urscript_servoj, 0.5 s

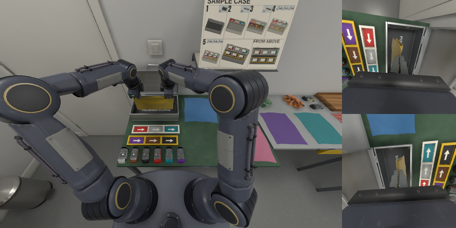R joints -40 44 -15 75 -17 60 -55, 554 13 223, 27 0 -96, -96 0 -27, 2. L joints 4 28 19 88 -37 59 -62, 554 194 224, 28 1 -96, 96 1 28, 2. Torso joints 498. Base. Head 0 52. Camera 48 1 705, 61 0 -79, 0 -100 0
servoj([-0.7045, 0.7596, -0.2609, 1.3016, -0.2961, 1.0423, -0.9594]) # right
rq_move(250) # right
servoj([0.0629, 0.4813, 0.3323, 1.5274, -0.6538, 1.0330, -1.0880]) # left
rq_move(250) # left
set_torso([0.498])
set_base([0.000, 0.000, 0.0000])
set_head([0.0010, 0.9090])

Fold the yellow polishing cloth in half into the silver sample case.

servoj([-0.6270, 0.9517, -0.2563, 1.0170, -0.3212, 1.0080, -0.9986]) # right
rq_move(255) # right
servoj([0.0758, 0.6503, 0.3053, 1.2926, -0.7048, 0.9576, -1.1597]) # left
rq_move(255) # left
set_base([0.000, 0.000, -0.0001])
